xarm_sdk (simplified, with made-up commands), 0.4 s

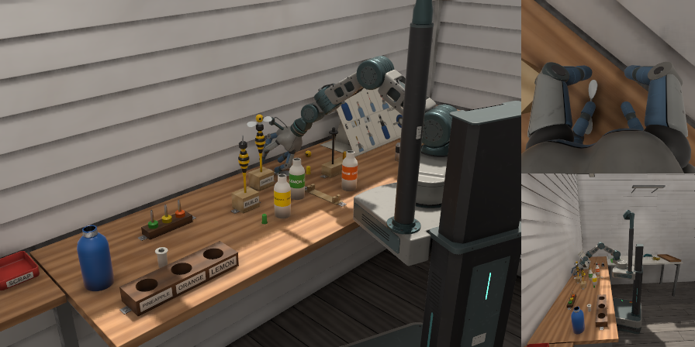R 684 225 52, 45 44 -78, 33 -89 -31, 80, tips 0 -49 158, 50 0 157, 0 49 158, -48 0 157. Base. Camera -1090 977 859, 85 -34 -41, -38 -92 -3
arm.set_servo_cartesian([683.7, 225.3, 51.9, -158.0, -32.9, 7.7])
arm.set_gripper_position(422)
arm.move_thumb(0.0, -49.1, 157.8)
arm.move_index(49.8, 0.0, 157.3)
arm.move_middle(0.0, 49.4, 157.8)
arm.move_ring(-48.5, 0.0, 157.2)
base.move(0.0, 0.0, 0.0)

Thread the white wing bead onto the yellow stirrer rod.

arm.set_servo_cartesian([675.3, 211.2, 74.1, -158.2, -33.0, 7.8])
arm.move_thumb(0.0, -49.0, 157.6)
arm.move_middle(0.0, 49.5, 157.7)
arm.move_ring(-52.0, 0.0, 157.9)
base.move(0.2, 0.0, 0.0)
